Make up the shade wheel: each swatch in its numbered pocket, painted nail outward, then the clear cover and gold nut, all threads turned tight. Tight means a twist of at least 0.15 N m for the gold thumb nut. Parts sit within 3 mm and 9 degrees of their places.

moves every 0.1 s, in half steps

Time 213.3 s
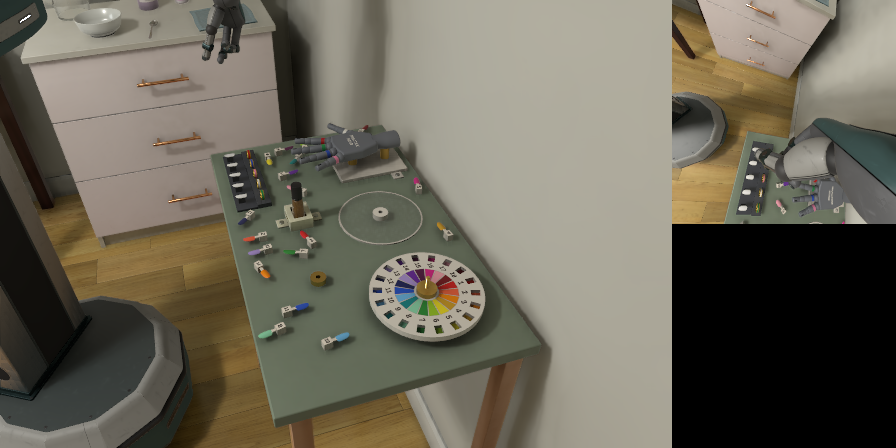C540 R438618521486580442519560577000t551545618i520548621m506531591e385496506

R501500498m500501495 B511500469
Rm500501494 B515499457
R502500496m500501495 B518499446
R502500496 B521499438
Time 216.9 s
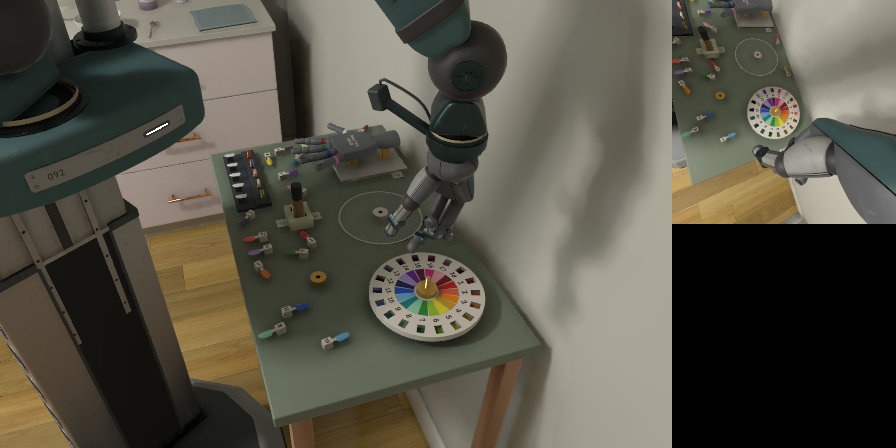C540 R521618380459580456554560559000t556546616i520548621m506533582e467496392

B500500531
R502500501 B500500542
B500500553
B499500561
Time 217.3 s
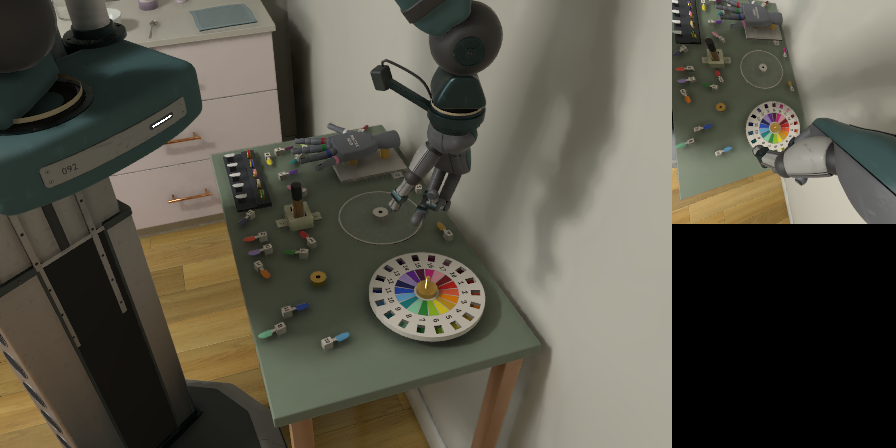C540 R523618392464580452549560564000t556546616i520548621m506533582e469496401

B499500568
R499500502 B499500573
B500500578
B500500580
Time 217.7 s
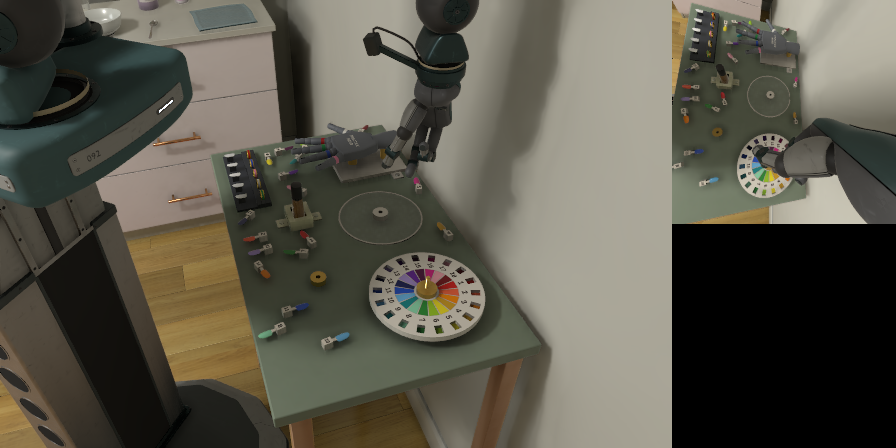C540 R523618424476580445532560573000t556546616i520548621m506533582e469496417

B500500580
B499500578
B499500576
B499500570
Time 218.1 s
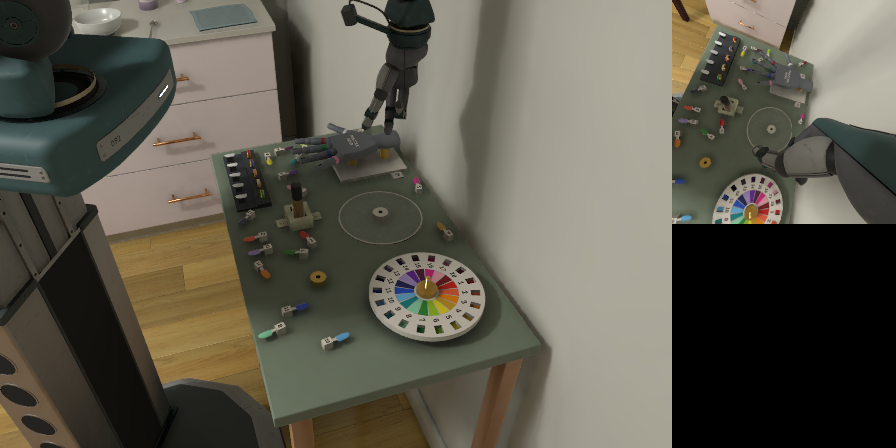C540 R517618453489580441515560579000t556546616i520548621m506533582e465496435

B500500563
B500500554
B500500545
R501500498 B500500535
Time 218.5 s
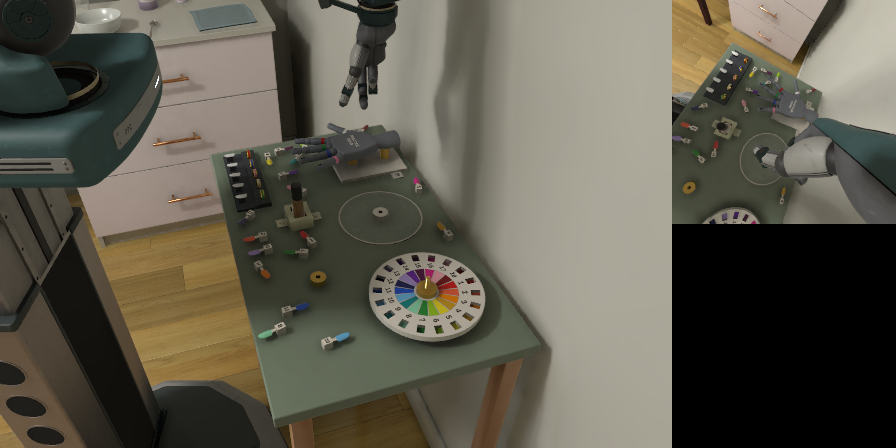C540 R509618472498580440502560580000t556546616i520548621m506533582e460496446

B500500524
B500500512
R503500497
hold
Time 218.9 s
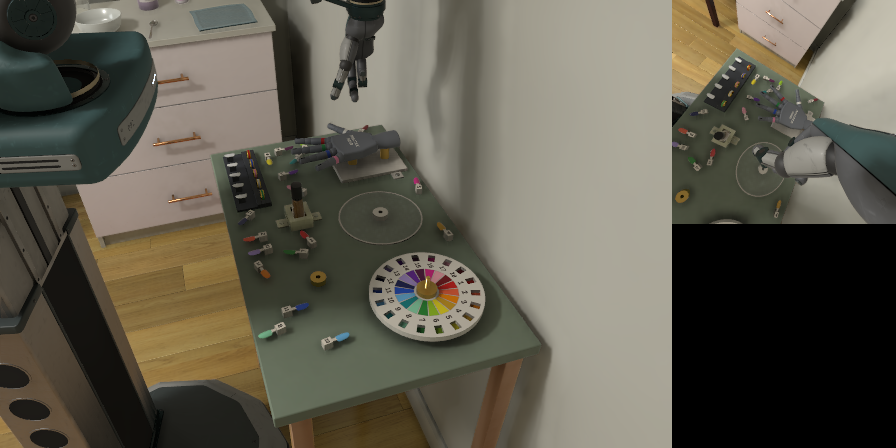C540 R505618478502580440498560580000t556546616i520548621m506533582e458496449

hold
hold
hold
hold
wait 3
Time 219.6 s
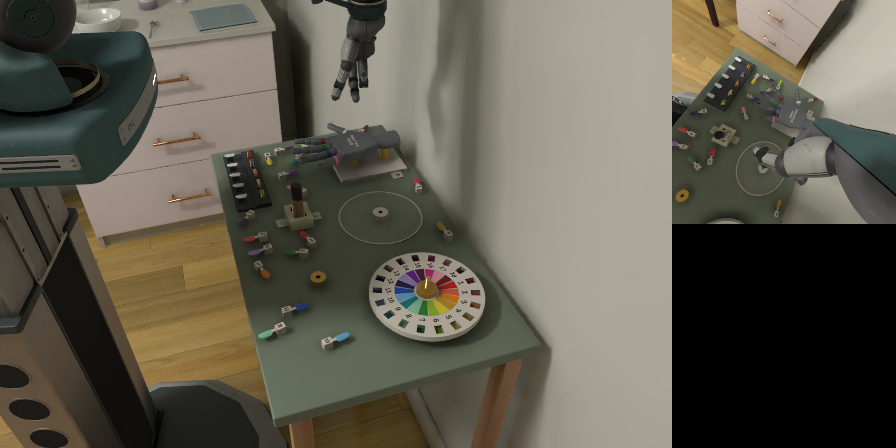C540 R505618478502580440498560580000t556546616i520548621m506533582e459496449

R501504494500496500500
R503508484500488500500
R505514469500478500500
R506522457500468500500
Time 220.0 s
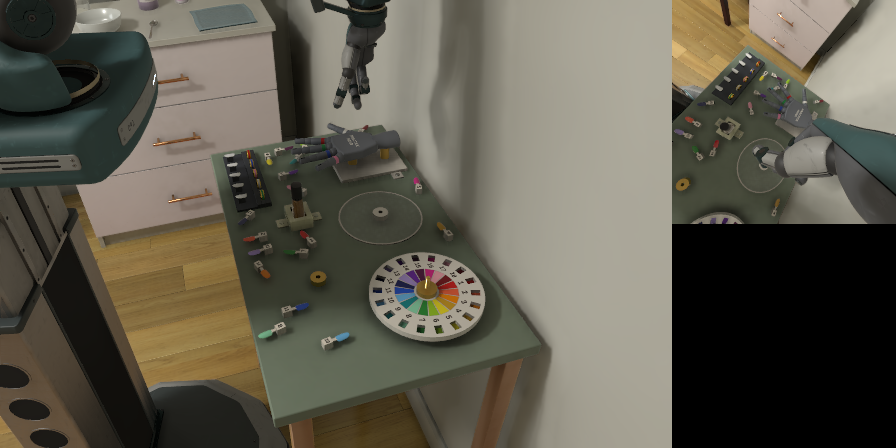C540 R506620474509580441489560579000t556546616i520548621m506533582e459496448

R509530440500456500500
R512538424500446500500
R514544410500438500500
R514548399500434500500
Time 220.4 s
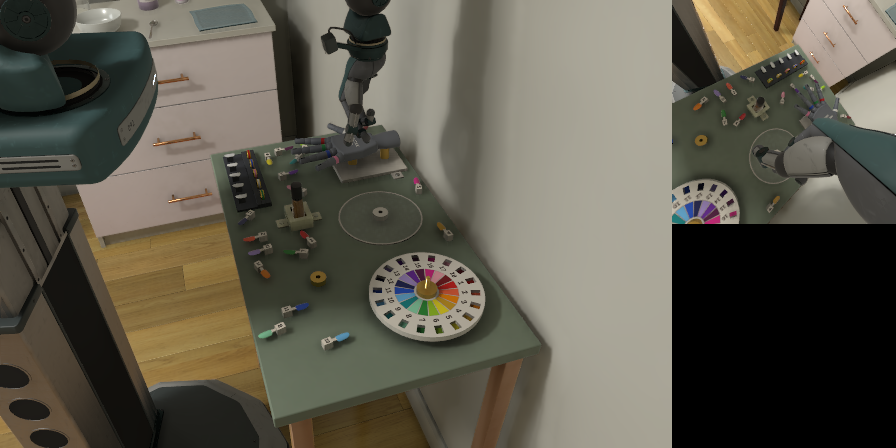C540 R509627460529580447463560571000t556546616i520548621m506533582e463496443

R516548400500434500500
R514546408500440500500
R512538422500450500500
R511530439500460500500
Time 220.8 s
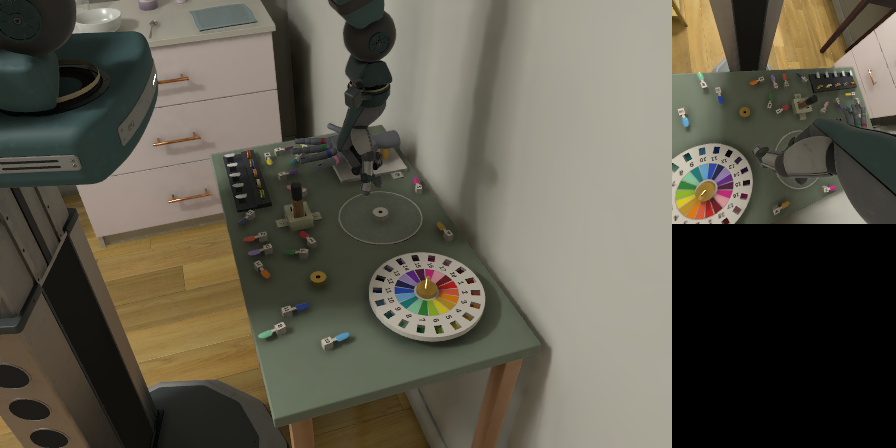C540 R513638440550580466435560546000t556546616i520548621m506533582e470499435

R508522458500472500500
R506514472500482500500
R503508484500490500500
R501504492
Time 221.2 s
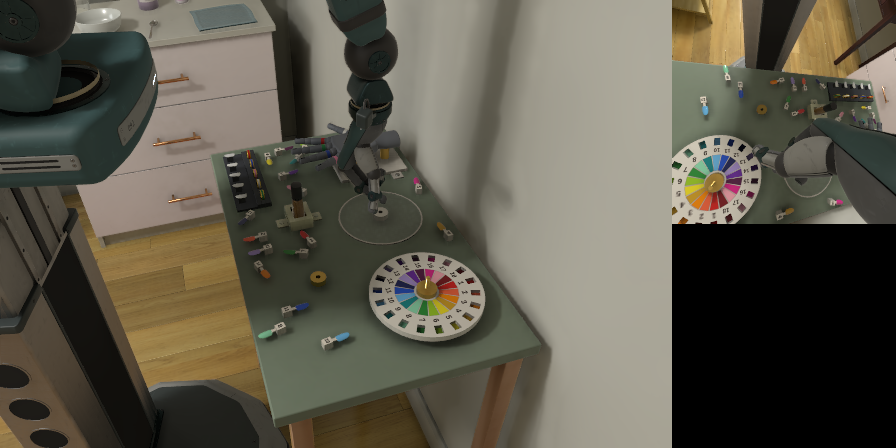C540 R515640434553580472430560537000t556546616i520548621m506533582e473501431

hold
hold
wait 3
R498494499499500502500
R497490497499502502500
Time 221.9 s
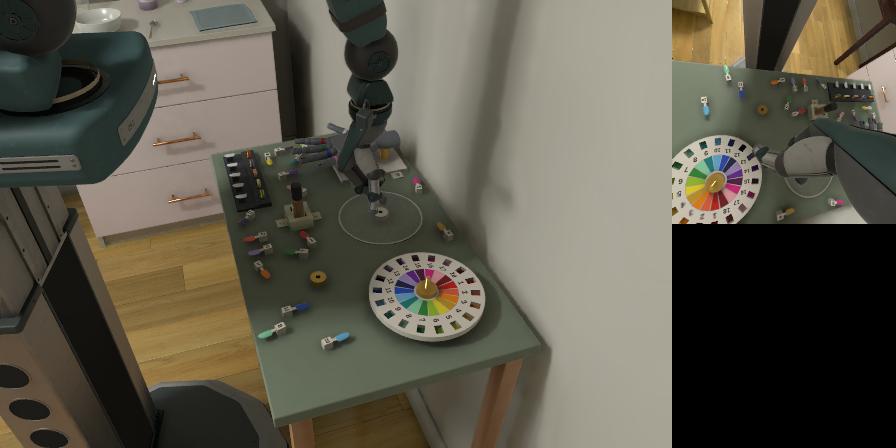C540 R514640434553580472429560537000t556546616i520548621m506533582e473501431

R495492487500514500500
R490496478500526500500
R484504467500540500500
R481510459500552500500
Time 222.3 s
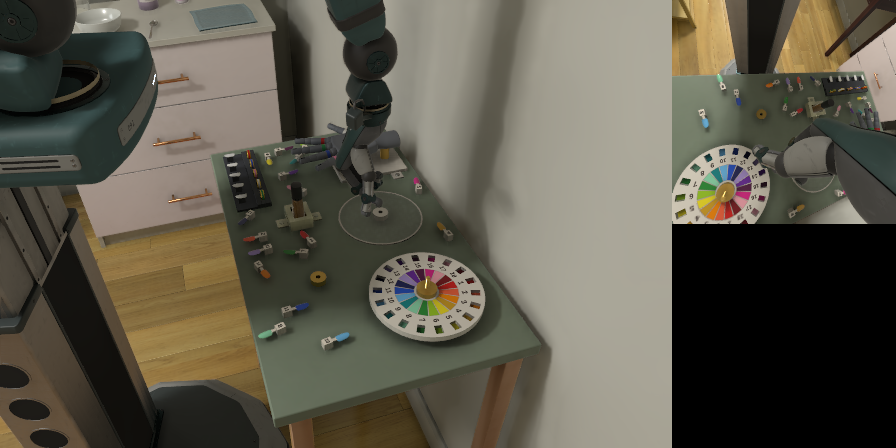C540 R512639429547580463437560549000t556546616i520548621m506533582e472500428

R479518449500564500500
R476522441500576500500
R473526431500588500500
R470530425500596500500
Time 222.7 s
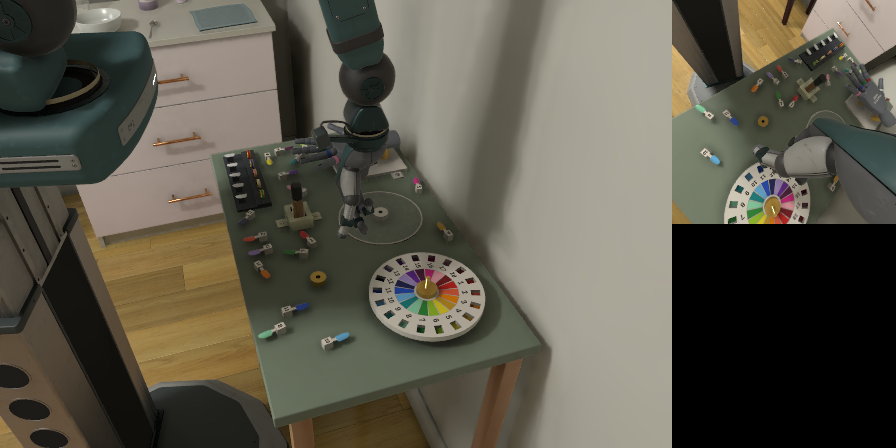C540 R506644416521580444472560575000t556546616i520548621m506533582e475502421

R469532421500600500500
R470534419500604500500
R471536417500606500500
R469538416500608500500
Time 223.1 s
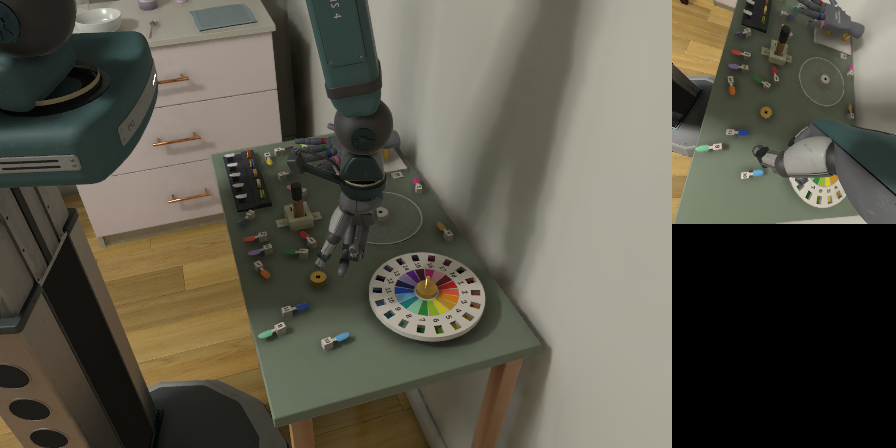C540 R498651399476580445531560573000t556546616i520548621m506533582e480507407

R470542419500602500500
R474546425500592500500
R479552445500572500500
R486554463500548500500
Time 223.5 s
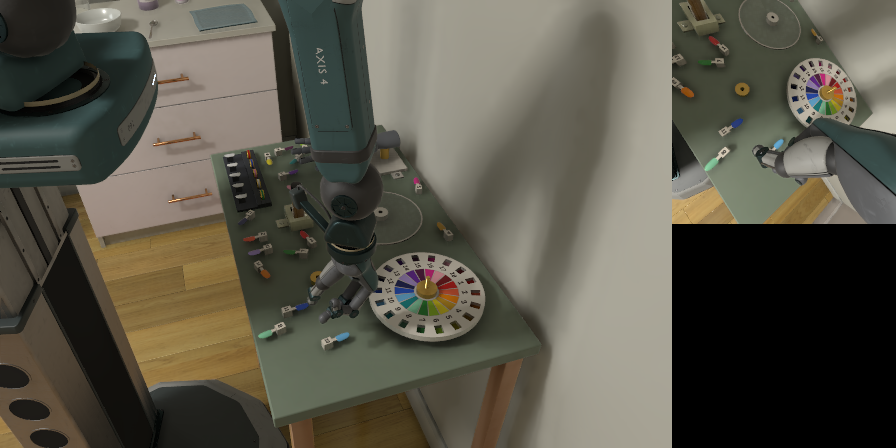C540 R491661385446579472570561538000t556546616i520548621m506533582e482516391

R493550482500524500500
R499542493499510497500
R500530500
R500520500
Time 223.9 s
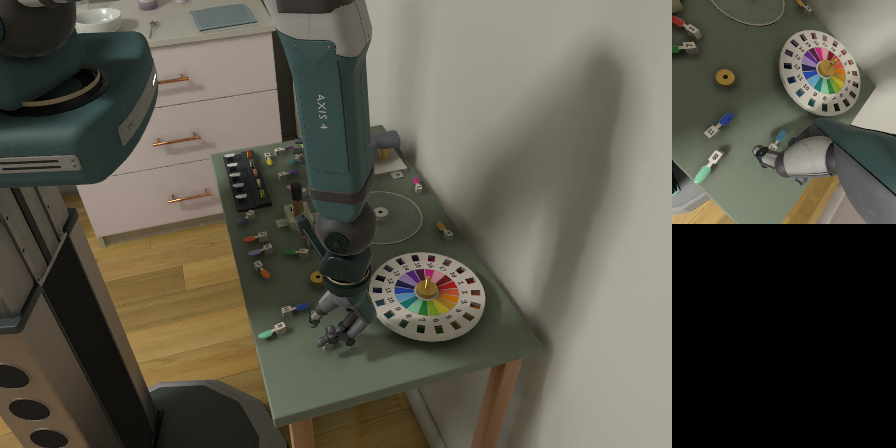C540 R490670383444580478574560529000t556546616i520548621m506533582e484524387

R500510500
R500504500
hold
hold
R500500500
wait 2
R502500501t500499500
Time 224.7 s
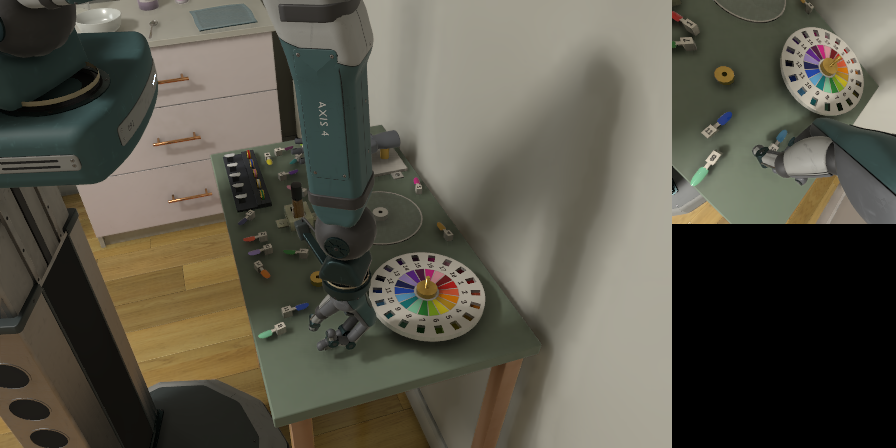C540 R490672383444580478574560529000t556546616i520548621m506533582e485525387

R507500503
R513506506
R515512505500502500500t500499500
R509520504t500499500
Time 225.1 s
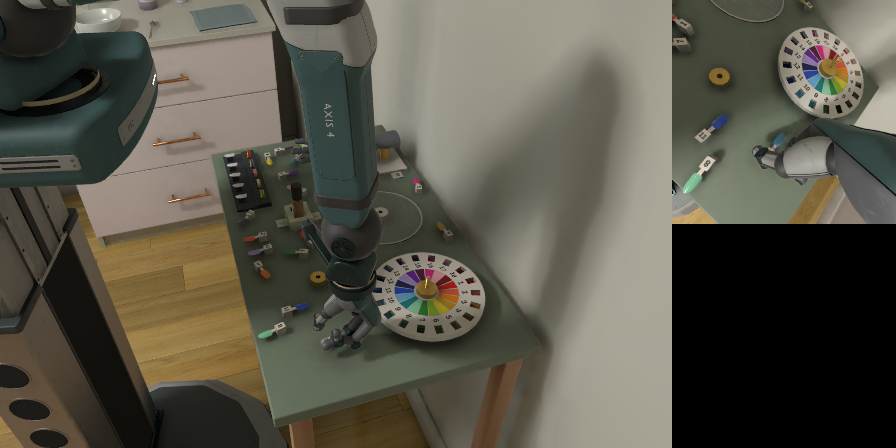C540 R492673383444580478574560529000t556545616i520548621m506533582e485527388

R503522503t500499500
R500518504t500499500
R499510506
R498504504
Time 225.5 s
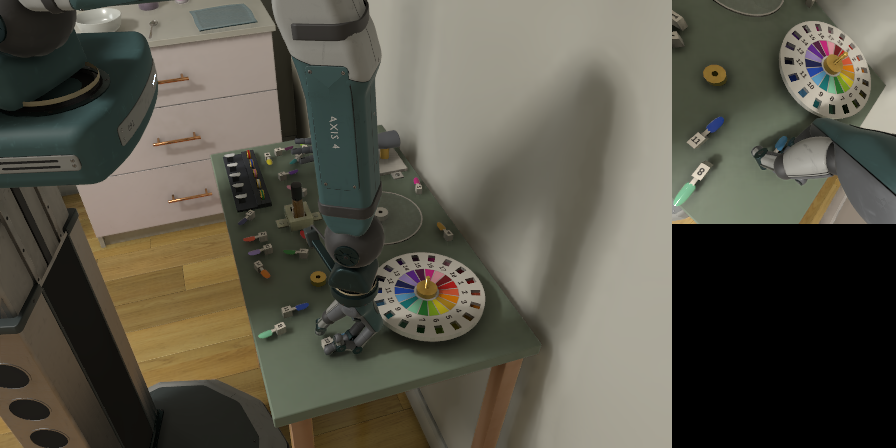C540 R492677385444580478574560529000t556544616i520548621m506533582e487530388

R499500502
hold
hold
Rt497502500
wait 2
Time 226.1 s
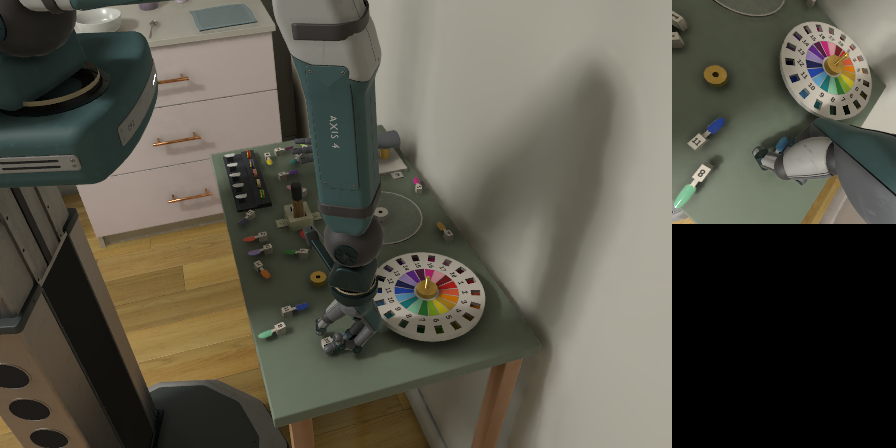C540 R492677385444580478575560529000t554545616i520548621m506533582e487530389

Rt497502500
hold
Rt497502500
Rt497502500
hold
Rt497502500
Rt497502500
hold
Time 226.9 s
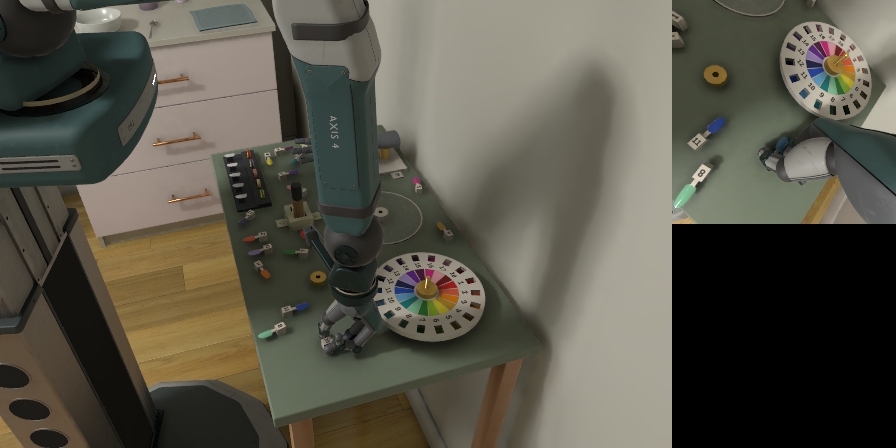C540 R492677385444580478575560529000t547549616i520548621m506533582e487530389

Rt497502500
hold
Rt497502500
Rt498502500i500499500
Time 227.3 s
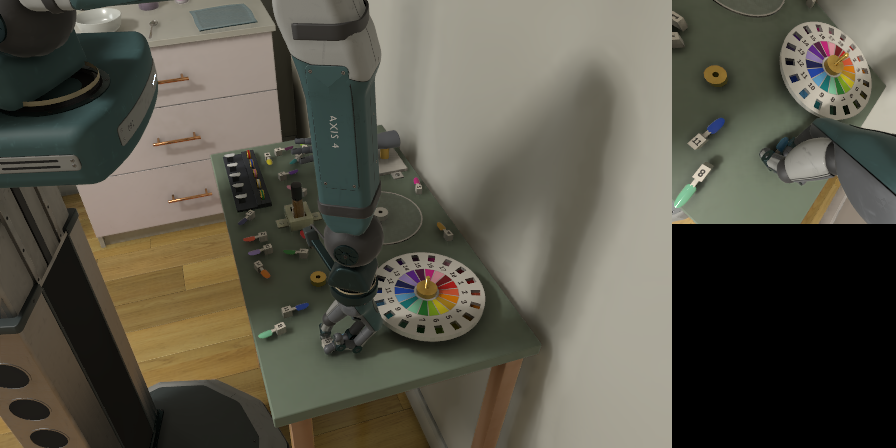C540 R492677385444580478575560529000t545550617i520548621m506533582e487530389

R500492500
R500482500
R502466501500508500500t499501500
R503454503499520502500t499500500
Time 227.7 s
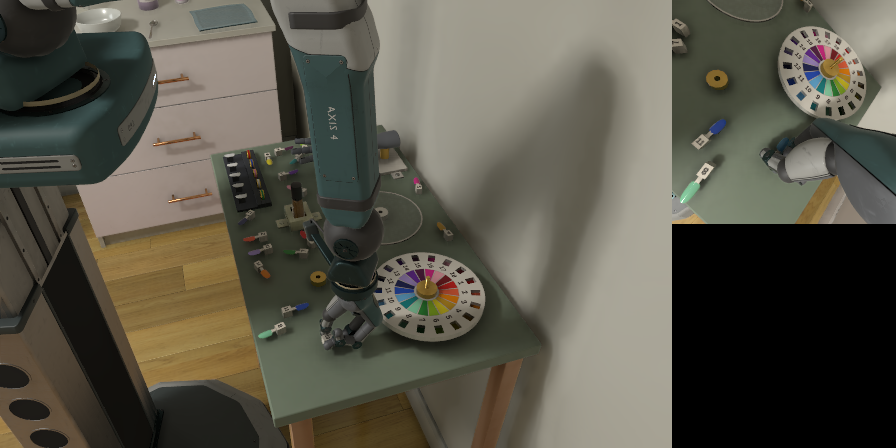C540 R492673385444580479575560527000t545550617i520548622m506533582e486527389

R508456506499540502500
R512466507500560500500
R517476510500576500500
R516484514499586502500
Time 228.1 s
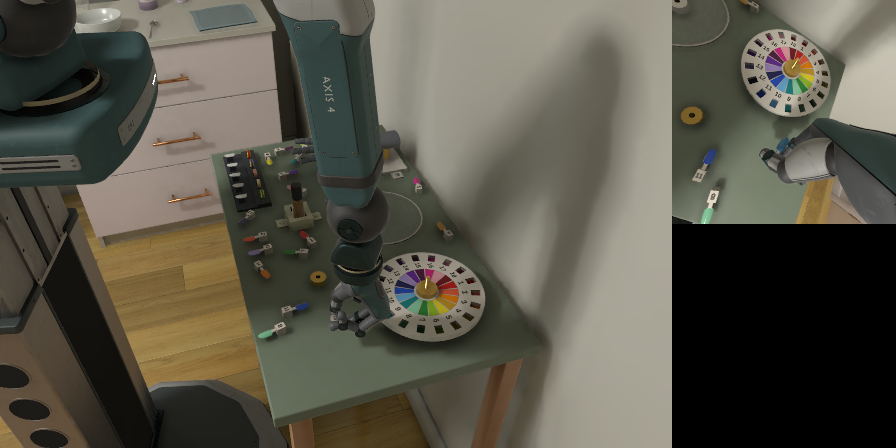C540 R495665387440580504580560495000t545549617i520547621m506533582e483520389

R516490514500592500500
R515494515500594500500
R512496516500592500500
R512498516500592500500
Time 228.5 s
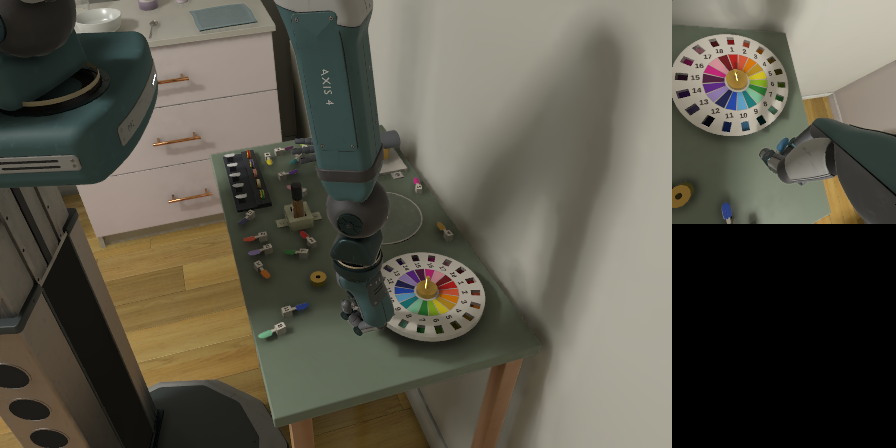C540 R498664392455580540559561447000t545549617i520547621m506533582e483518390

R512498518500592500500
R511498520500590500500
R511498520500586500500
R512498523500586500500
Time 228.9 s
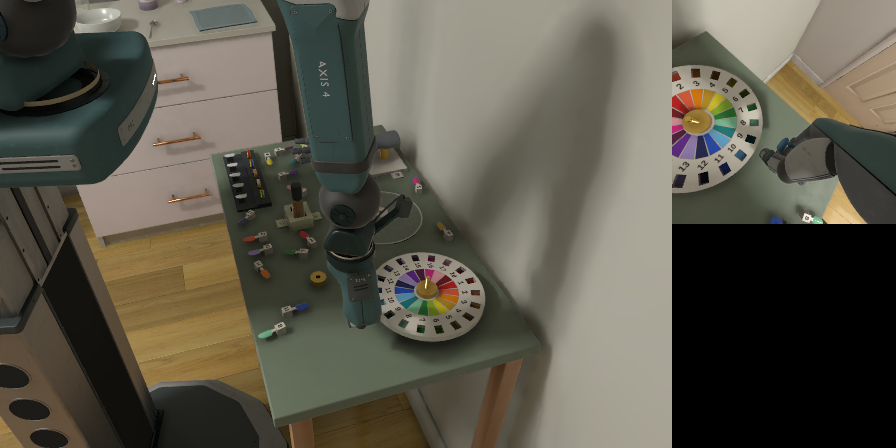C540 R502663397489580559514560422000t545550617i520547621m506533582e483517392

R511500525500586500500
R511500525500584500500
R511500525500582500500
R510500526500580500500
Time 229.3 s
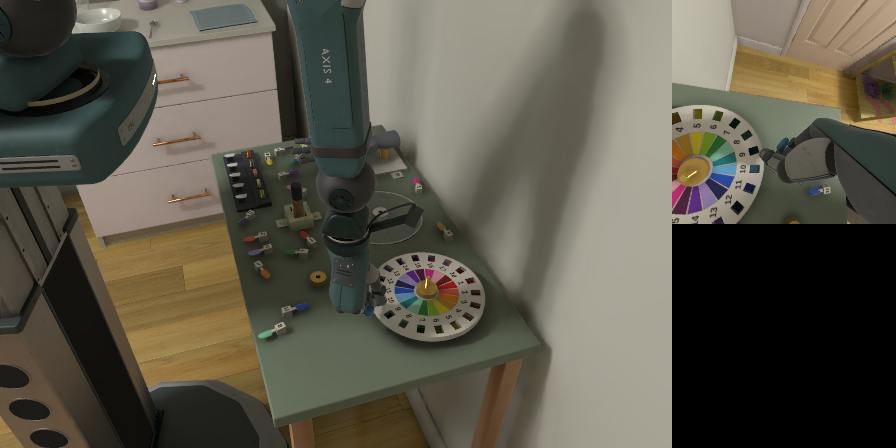C540 R506663401521580556472560425000t545550617i520547621m506533582e484517398

R512502527500580500500
R512502527500578500500
R513504525500572500500
R512504523500564500500
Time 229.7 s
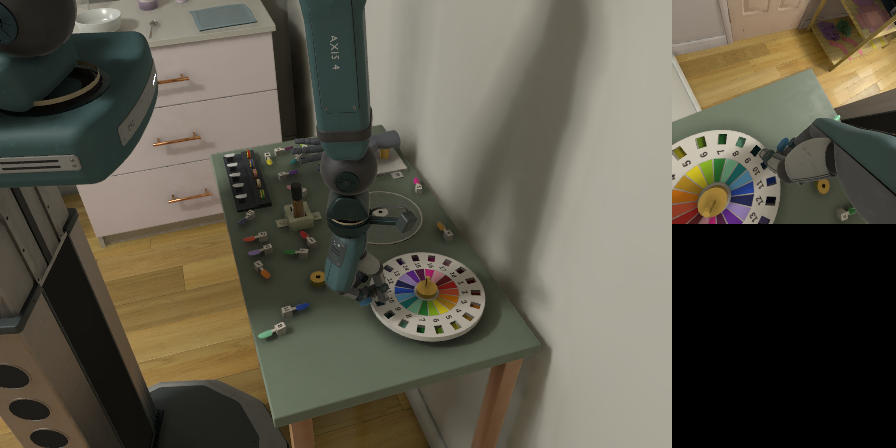C540 R510664407550580533433560457000t545550617i520547621m506533582e485517406

R509506519500554500500
R508508517500542500500
R506512511500528500500
R504516506500518500500
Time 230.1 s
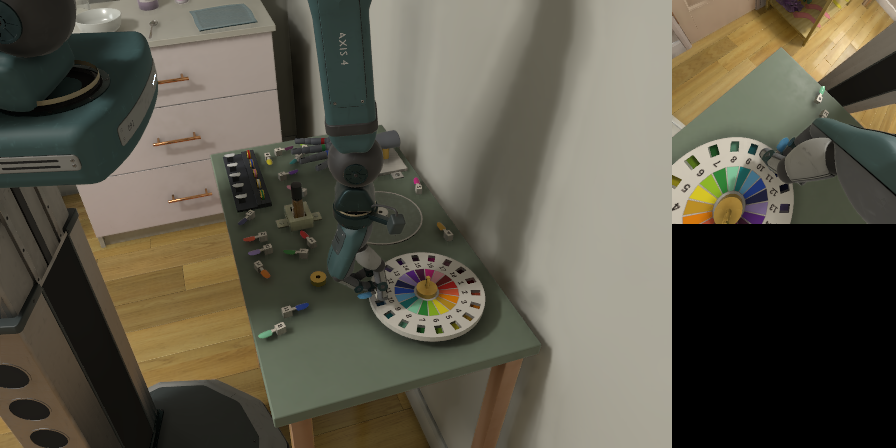C540 R512665410558580515423560480000t545550617i520547621m506533582e486519411

R502512501
R500506500
R500502500
hold
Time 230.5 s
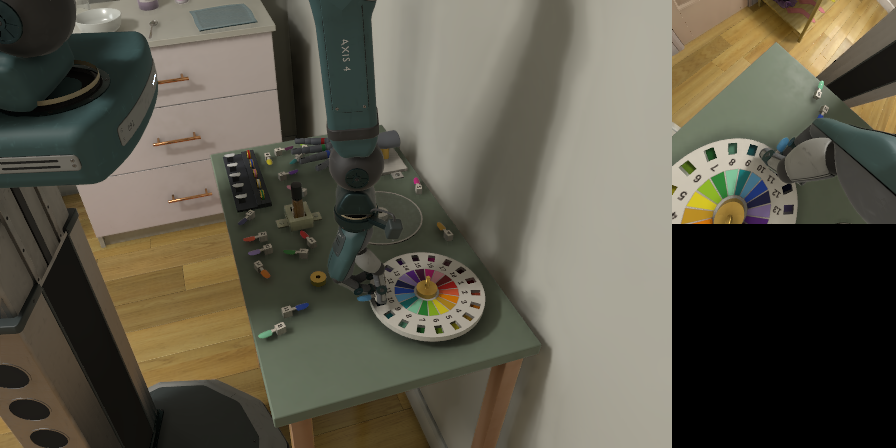C540 R512667410559580513422560483000t545550617i520547621m506533582e487521412

hold
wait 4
R501504498500498500500
R501508498500496500500
R501508498500496500500
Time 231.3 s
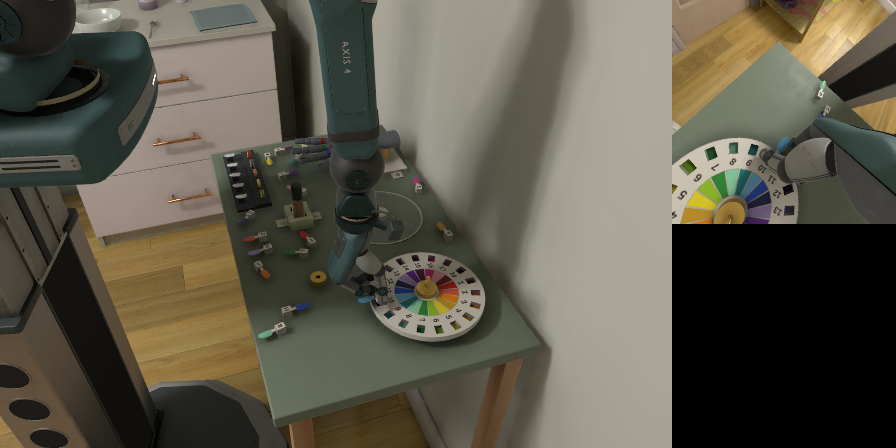C540 R512668410558580514422560482000t545550617i520547621m506533582e487522411

R501508498
R499506502
R498504504
R500502500
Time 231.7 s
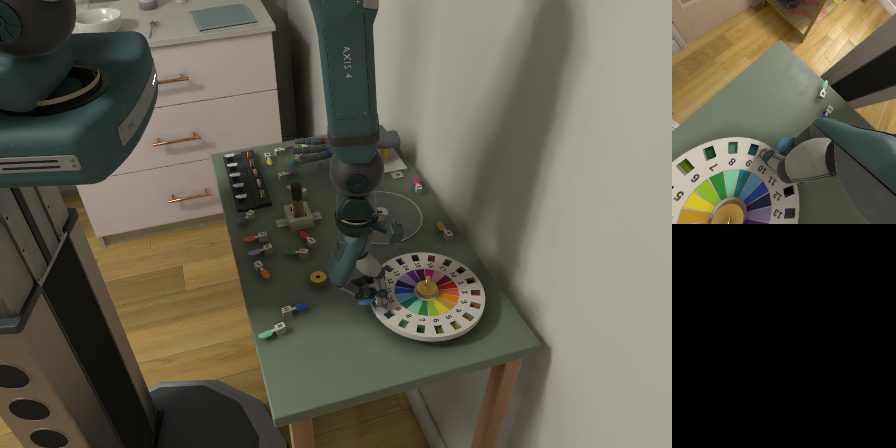C540 R512669410558580514422560481000t545550617i520547621m506533582e488523412

R502502496
R501502498
R499502502
R499502502
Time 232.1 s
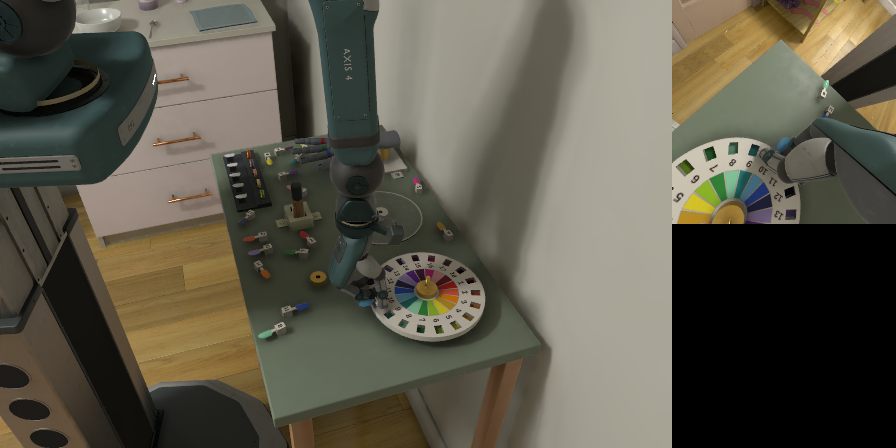C540 R512670410558580514422560481000t545549617i520547621m506533582e488524411

hold
hold
hold
Rt502496501i500501500
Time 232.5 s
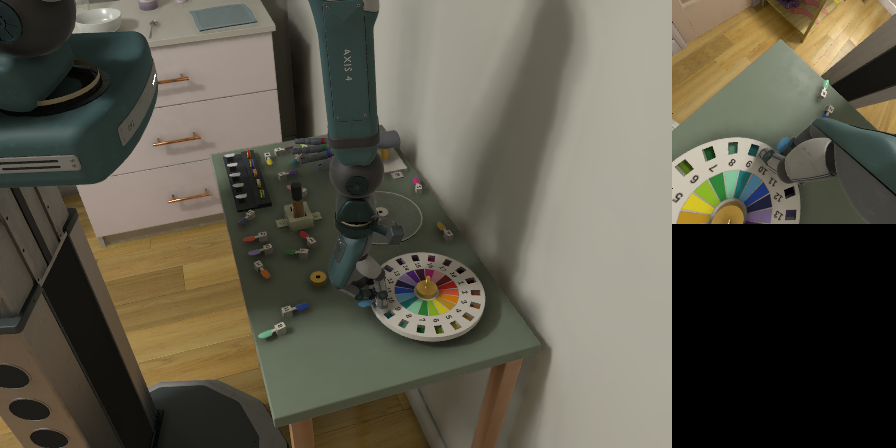C540 R512670410558580514422560481000t545549617i520547621m506533582e488524411

hold
Rt502496501
Rt502496501
Rt501496501i500499500
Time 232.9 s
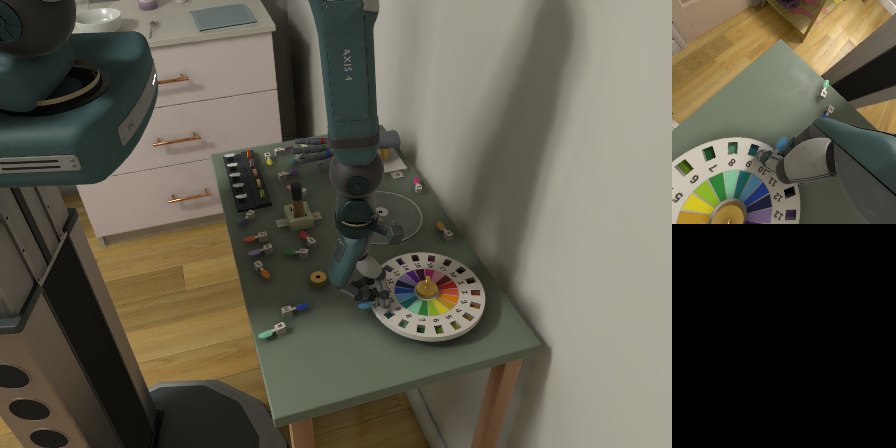C540 R512670410558580514422560481000t547546618i520548621m506533582e488524411

hold
Rt501498501
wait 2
Rt501499501
hold
Rt501498501
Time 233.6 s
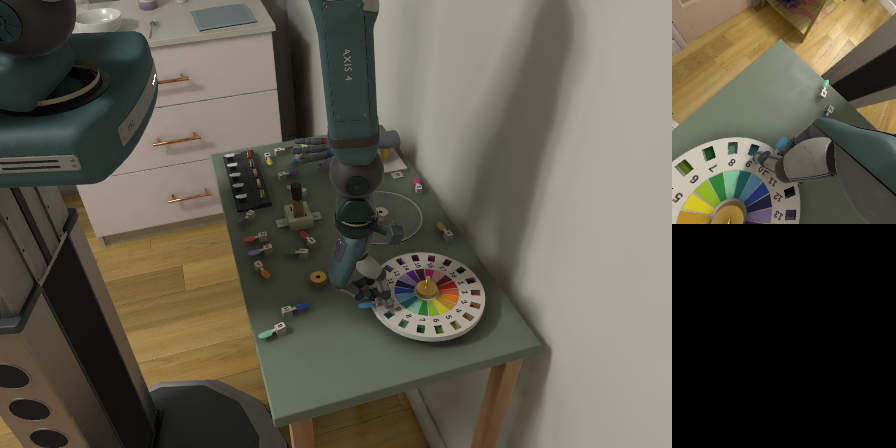C540 R512670410558580514422560481000t549541620i520547621m506533582e488524411

R500498500t505498499
R500492500t505499499
R497484501
R487480501500498500500
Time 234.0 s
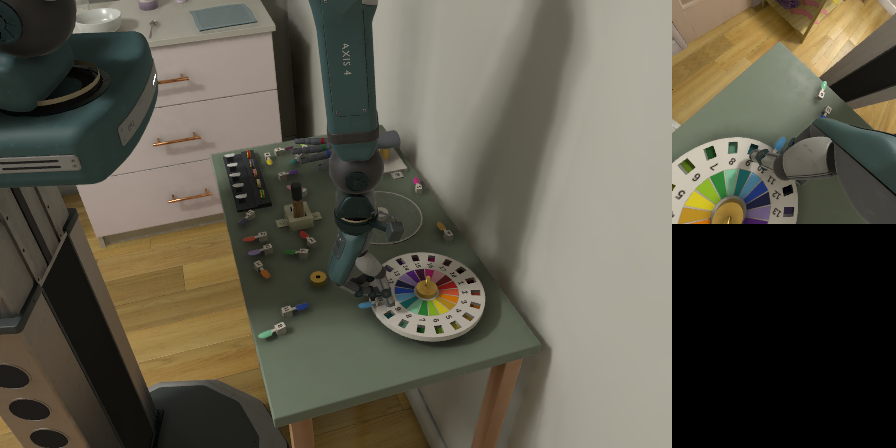C540 R512668410558580515422560481000t555540619i520547621m506533582e487522412

R471480500
R450486500500498500500
R428494499500496500500
R404500499500496500500
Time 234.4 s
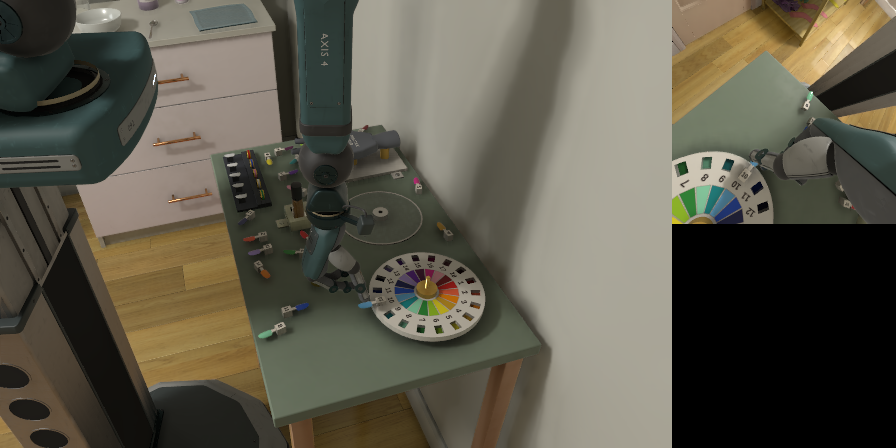C540 R499665410558580516423560479000t555540619i520547621m506533582e486518411

R391500500500496500500
R391502500500494500500
R400506499
R418514499499496502500
